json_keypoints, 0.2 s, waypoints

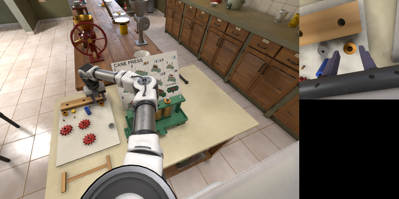R 861 63 60, 1 1 -100, 0 -100 -1, 46. Base. Head -22 49. Camera 242 -29 680, 61 -25 -75, -37 -93 0
{"arm": {"points": [859.7, 62.3, 180.2, 860.7, 96.1, 60.4, 860.4, 30.4, 59.9]}, "base": [0.0, 0.0, 0.000], "head": [-0.383, 0.849]}

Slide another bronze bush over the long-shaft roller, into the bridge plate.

{"arm": {"points": [859.2, 61.1, 159.3, 860.0, 94.9, 39.6, 859.7, 29.3, 39.1]}, "base": [0.0, 0.2, 0.000]}
